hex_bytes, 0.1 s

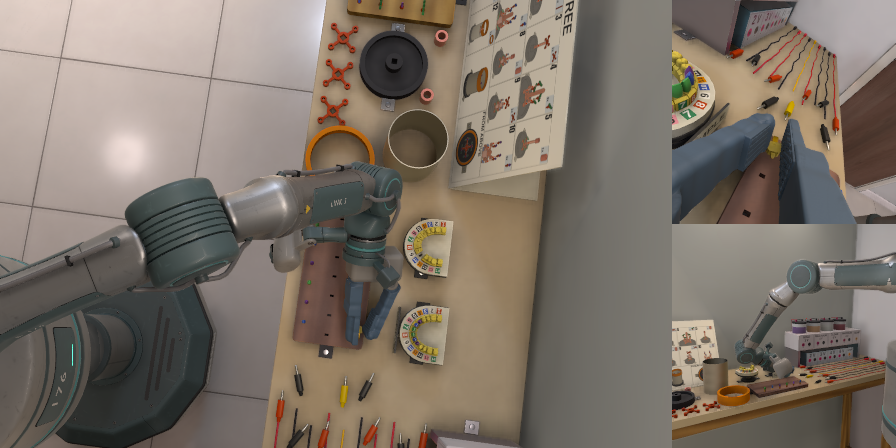R 50 1247 -19, -8 44 -90, -97 -22 -3, 12. Base. Camera 1301, 1 99 13, 100 -1 0

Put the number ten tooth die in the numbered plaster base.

7F67FF7DF7EF71680CE28800800800
